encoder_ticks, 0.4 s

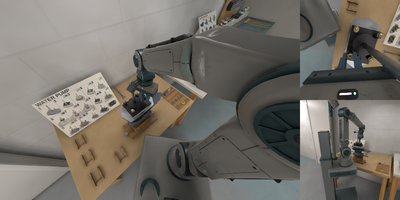R joints -9 -4 32 123 9 64 -123, 287 234 310, -10 4 -99, 36 93 0, 19. Torso joints 464. Base. Head 9 55. Camera -5 161 739, 57 9 -82, 15 -99 0
1950,1998,2409,3447,2147,2779,650,19,464,0,0,2048,2147,2672

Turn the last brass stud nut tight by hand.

2019,1960,2457,3473,2189,2745,1003,9,464,0,0,2048,2148,2672
